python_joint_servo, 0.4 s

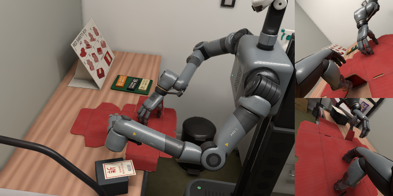R joints 37 49 -67 120 32 -53 35, 474 -6 18, 1 0 -100, 67 74 1, 77, tips 16 0 124, 28 93 125, 6 93 124, -17 95 121. L joints 24 27 -1 83 91 -78 -68, 602 163 69, 14 -51 -85, -20 83 -53, 61, tips 17 -8 123, 27 -85 124, 6 -85 125, -16 -85 121. Torso joints 660. Base. Camera 389 1145 931, 8 -82 -56, -99 -14 6
right.servo_j([0.653, 0.848, -1.173, 2.095, 0.554, -0.933, 0.604])
right.gripper.move(0.077)
right.move_thumb(0.016, 0.000, 0.124)
right.move_index(0.028, 0.093, 0.125)
right.move_middle(0.006, 0.093, 0.124)
right.move_ring(-0.017, 0.095, 0.121)
left.servo_j([0.415, 0.471, -0.022, 1.454, 1.596, -1.369, -1.185])
left.gripper.move(0.061)
left.move_thumb(0.017, -0.008, 0.123)
left.move_index(0.027, -0.085, 0.124)
left.move_middle(0.006, -0.085, 0.125)
left.move_ring(-0.016, -0.085, 0.121)
torso.move(0.660)
base.move(0.000, 0.000, 0.000)

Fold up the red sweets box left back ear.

right.servo_j([0.650, 0.841, -1.188, 2.067, 0.568, -0.927, 0.591])
right.gripper.move(0.075)
right.move_thumb(0.017, 0.002, 0.124)
right.move_index(0.028, 0.091, 0.125)
right.move_middle(0.006, 0.094, 0.125)
left.servo_j([0.429, 0.414, -0.086, 1.485, 1.535, -1.302, -1.133])
left.gripper.move(0.058)
left.move_thumb(0.018, -0.011, 0.124)
left.move_ring(-0.017, -0.086, 0.121)
